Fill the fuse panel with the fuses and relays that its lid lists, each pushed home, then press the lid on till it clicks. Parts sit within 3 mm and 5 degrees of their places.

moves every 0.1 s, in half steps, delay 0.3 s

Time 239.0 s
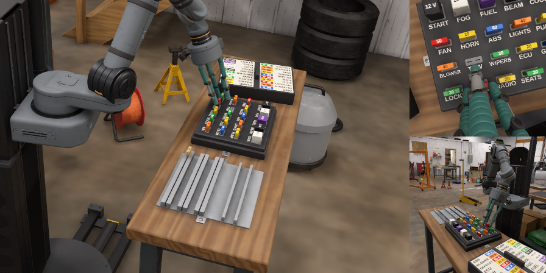C533 R536708633540591489523478405034e478607601

R504522499
R504522499
hold
R503518497
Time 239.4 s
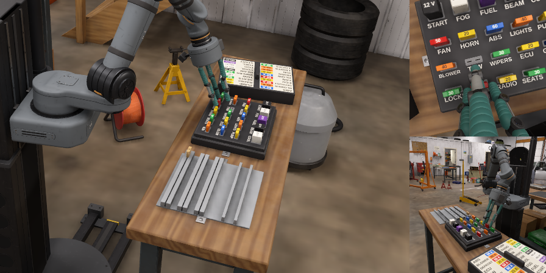C533 R536709633540591490523479405034e479608601

hold
hold
R502510499
R500502500501502502510
R498500501501502502506
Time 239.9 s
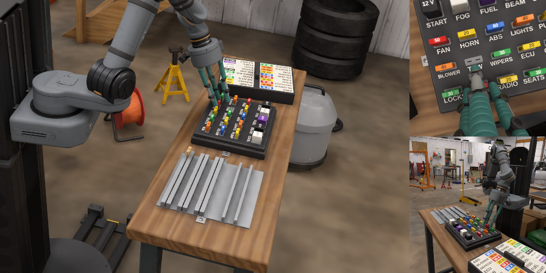C533 R536710633540591490523479405034e479608602

hold
hold
R500496500
R502480501
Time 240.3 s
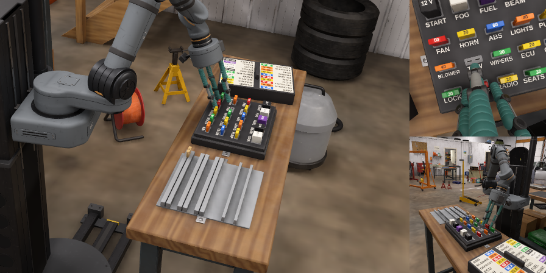C533 R536711633539592490523480405041e479608602

R507460508503506497540
R524452537515528487540
R546454568527554479540
R561466590537568476540
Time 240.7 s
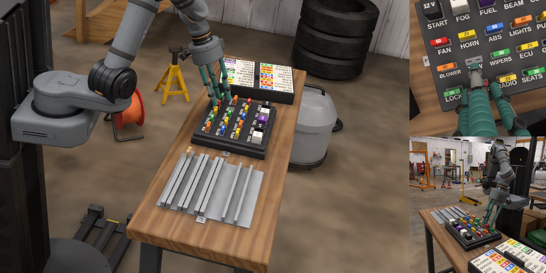C533 R536707633539592490522480405041e478607601

R566480601542572473540
R568488601547574469540
R566490601550572470540e523556575
R566490601554568471539
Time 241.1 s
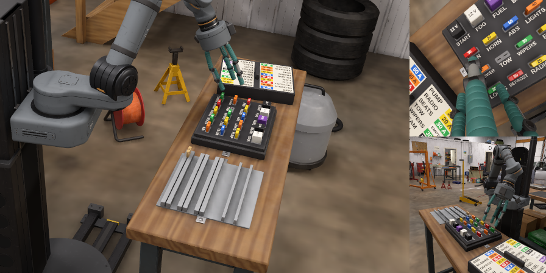C533 R546699648548587491480501402068e480609608

R568492601556566471500
R568494601558564470500
R566496601560562469500
R561502592556554472500
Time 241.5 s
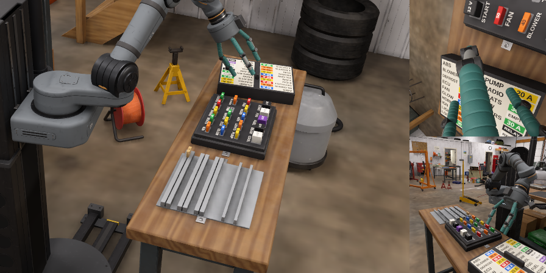C533 R561697670561579492438542434103e485621625

R553506580551544476500
R537512554536528481500
R522514531519514488500
R510508512508504493500
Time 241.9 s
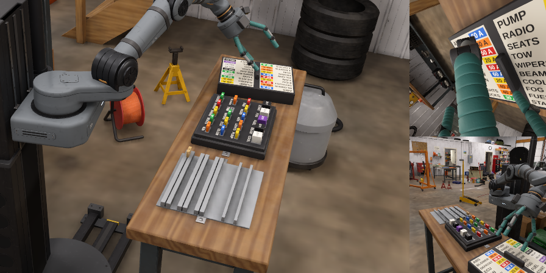C533 R574697690572569492431571489120e490637644

hold
hold
R502500499500500500500
R501502502
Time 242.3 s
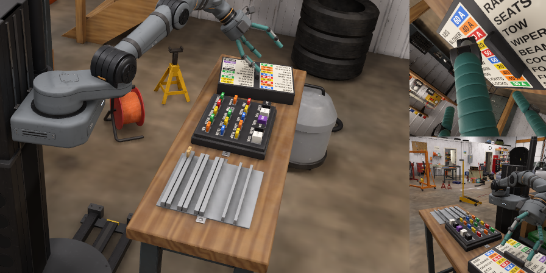C533 R578699696576564493436577507120e491647651

hold
R500502500
R502512499
R502526501498500501500
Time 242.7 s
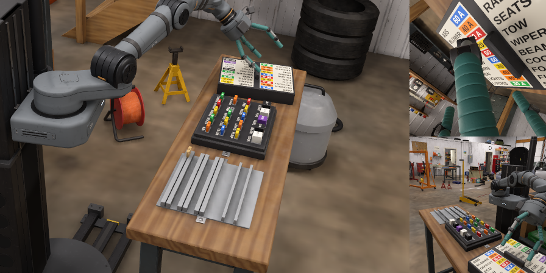C533 R578699696576564494436577507120e491647651

R501534502
R501532502
R499528498
R499520498
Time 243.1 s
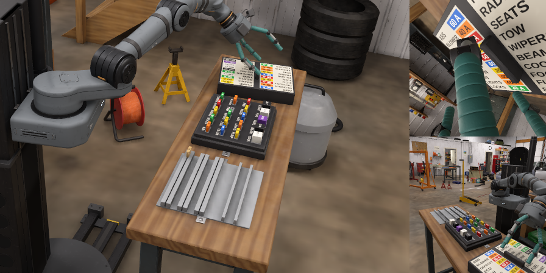C533 R579702696576564493436576506120e491649651

R498512501
hold
hold
R500500500500500500482
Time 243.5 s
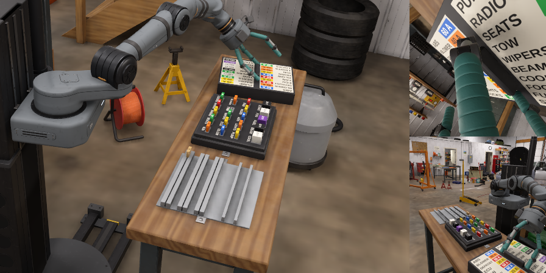C533 R579708696576564493436577506120e492652651

hold
hold
R500500500
hold
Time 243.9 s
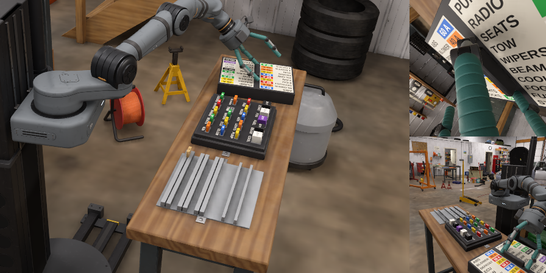C533 R578708696576564493436577506117e492652651

hold
hold
R500500500500500500506
hold
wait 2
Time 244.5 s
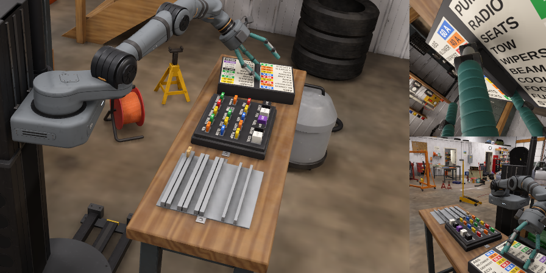C533 R578708696576564493436577506106e492652651

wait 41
R502490499500498500490
R502478499
R500460500
R498446501
R498430499
R499422490500496500500
R493430471500484500500e494426439
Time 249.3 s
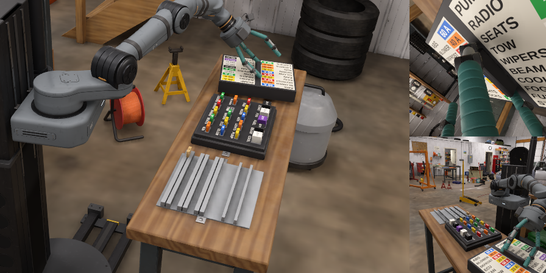C533 R579704696576565494436576505105e491650651

R486448448500472500500e491408394
R482466426501462502500e492414362
R476486415501456504500e489426347
R471498411501452502500
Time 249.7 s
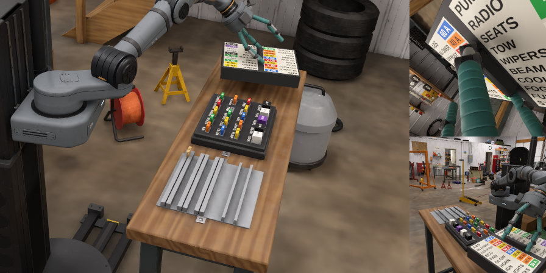C533 R578689694577564498436577501105e490639645

R466504408499448502500
R467502420499456504500
R478502448499472504500
R488504474499484502500
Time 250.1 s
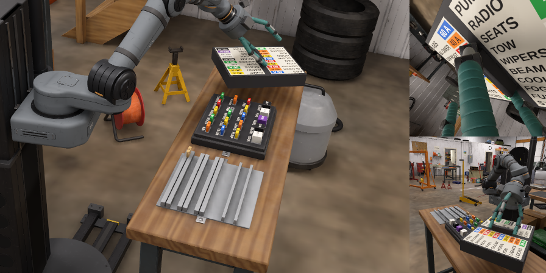C533 R574685680575564519438577484105e487623613

R493504483498488501500
R491500478500488500500
R490498474500488500500
R492500475500488500500
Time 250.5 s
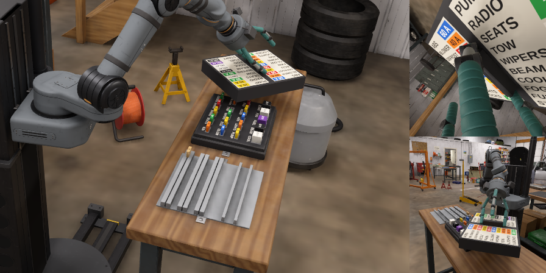C533 R568685665565565540444576467105e484615594

R499498477500490500500e503464495
R497500478500490500500e498456509
R487502477498486501500e491460511
R479500467498480501500e490474495
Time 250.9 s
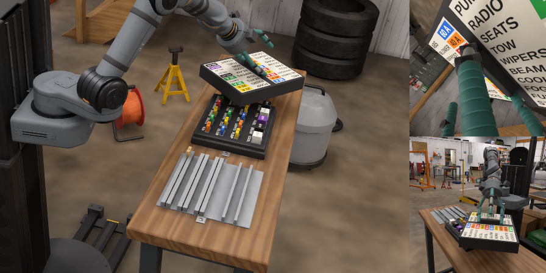C533 R567685660561564546448577462105e483612589

R476504455498478501500
R482504449498478501500
R485504444498474501500
R476502428500462500500
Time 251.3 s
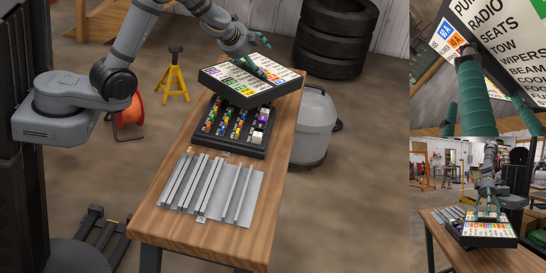C533 R564685655555564553453577456105e482604589

R468502409500454500500
R469502405500454500500
R474504416500460500500
R481512439500470500500
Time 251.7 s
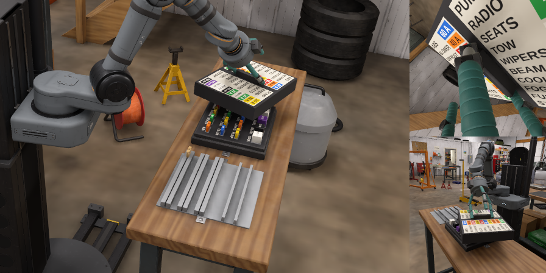C533 R559686643542564564465577446105e483603579

R488520460500480500500
R496530478
R502536491499498498500
R502532499
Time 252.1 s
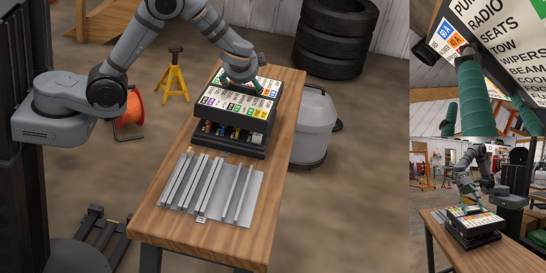C533 R553687626520564574482577438105e489606566

R500522500
hold
hold
hold
